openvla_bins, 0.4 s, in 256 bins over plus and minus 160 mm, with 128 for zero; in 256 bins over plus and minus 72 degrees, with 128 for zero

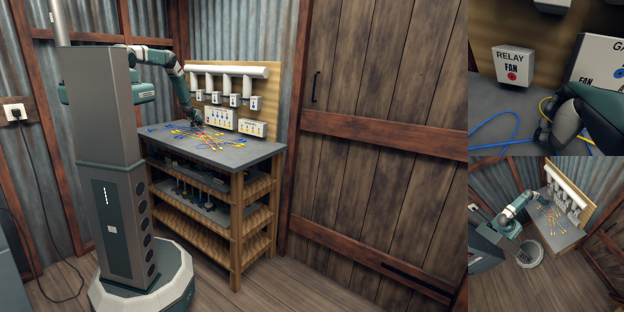R -285 -218 1878, -31 63 71, 81 -21 54, 8, tips 18 31 106, 18 63 108, 6 43 74. Base. Camera 1325, 1 -93 -35

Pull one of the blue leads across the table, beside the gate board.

128 134 130 128 128 128 20 128 128 128 128 128 128 128 128 128 128 128 128
